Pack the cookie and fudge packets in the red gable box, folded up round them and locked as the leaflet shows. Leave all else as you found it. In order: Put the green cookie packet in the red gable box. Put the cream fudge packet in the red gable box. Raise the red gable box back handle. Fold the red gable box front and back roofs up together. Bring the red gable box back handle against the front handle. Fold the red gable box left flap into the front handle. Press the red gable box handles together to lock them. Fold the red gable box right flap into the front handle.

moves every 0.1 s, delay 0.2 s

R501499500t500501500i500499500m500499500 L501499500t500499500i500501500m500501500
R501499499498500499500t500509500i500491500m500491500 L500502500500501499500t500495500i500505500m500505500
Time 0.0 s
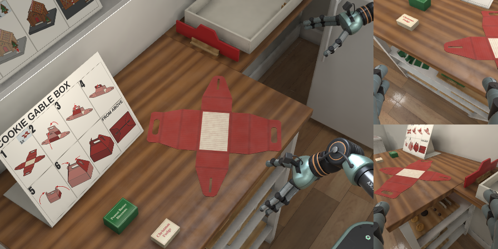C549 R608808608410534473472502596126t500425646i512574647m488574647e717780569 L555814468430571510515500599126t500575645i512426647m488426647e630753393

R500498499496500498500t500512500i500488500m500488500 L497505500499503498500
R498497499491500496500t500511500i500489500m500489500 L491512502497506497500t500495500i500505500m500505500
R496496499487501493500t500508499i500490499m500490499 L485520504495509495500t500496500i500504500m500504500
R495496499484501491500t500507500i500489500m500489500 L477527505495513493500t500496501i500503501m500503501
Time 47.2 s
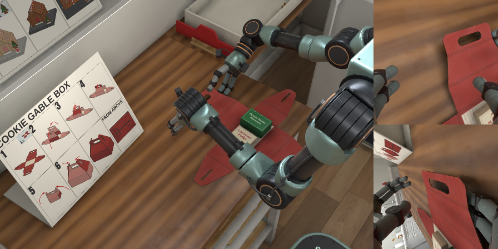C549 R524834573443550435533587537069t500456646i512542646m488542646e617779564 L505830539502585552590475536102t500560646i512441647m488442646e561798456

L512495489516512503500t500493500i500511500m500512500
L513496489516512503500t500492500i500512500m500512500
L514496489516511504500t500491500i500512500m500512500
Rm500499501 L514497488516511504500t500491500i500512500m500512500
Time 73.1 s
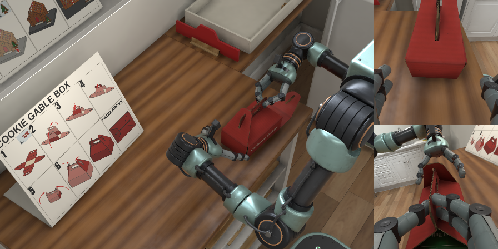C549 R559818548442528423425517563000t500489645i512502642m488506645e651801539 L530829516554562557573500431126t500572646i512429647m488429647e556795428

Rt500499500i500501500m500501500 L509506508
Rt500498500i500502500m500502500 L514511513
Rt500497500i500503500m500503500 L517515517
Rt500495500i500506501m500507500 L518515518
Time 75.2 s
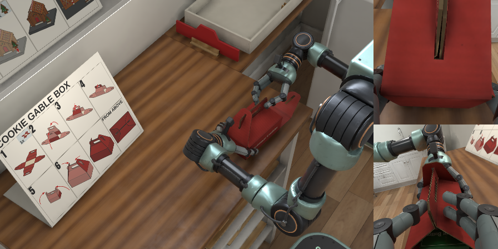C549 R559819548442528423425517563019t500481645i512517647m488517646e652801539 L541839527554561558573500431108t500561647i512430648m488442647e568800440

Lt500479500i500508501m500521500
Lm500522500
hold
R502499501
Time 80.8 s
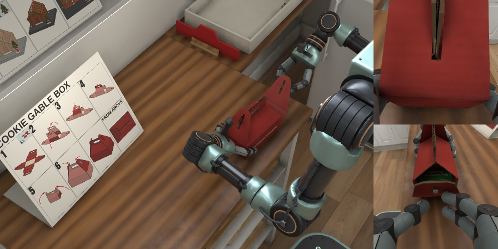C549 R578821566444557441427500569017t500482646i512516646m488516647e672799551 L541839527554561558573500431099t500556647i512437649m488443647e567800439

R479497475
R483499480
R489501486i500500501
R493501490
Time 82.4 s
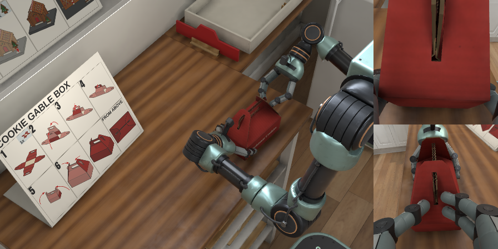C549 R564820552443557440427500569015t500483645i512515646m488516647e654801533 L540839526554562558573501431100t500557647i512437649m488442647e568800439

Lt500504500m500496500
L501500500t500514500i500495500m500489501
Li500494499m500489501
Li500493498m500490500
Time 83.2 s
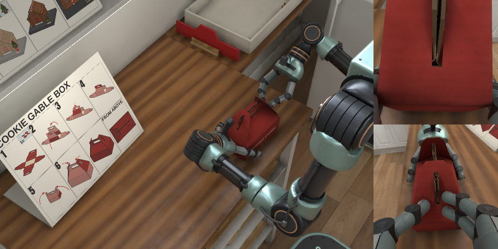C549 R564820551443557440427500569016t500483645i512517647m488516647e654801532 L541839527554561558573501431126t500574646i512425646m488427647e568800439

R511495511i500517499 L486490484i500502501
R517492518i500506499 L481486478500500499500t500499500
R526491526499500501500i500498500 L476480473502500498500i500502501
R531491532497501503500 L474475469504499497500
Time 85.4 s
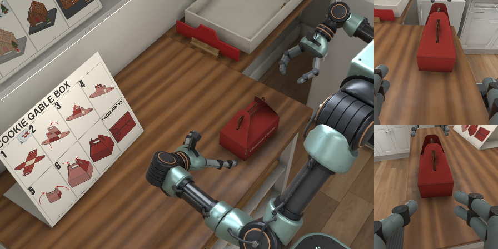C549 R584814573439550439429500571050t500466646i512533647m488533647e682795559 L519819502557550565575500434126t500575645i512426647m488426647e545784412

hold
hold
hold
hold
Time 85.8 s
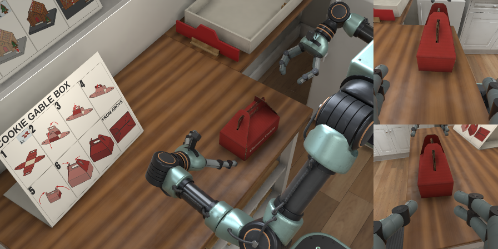C549 R584814573439550439429500571050t500466646i512533647m488533647e682795559 L519819502557550565575500434126t500575645i512426647m488426647e545784412

done
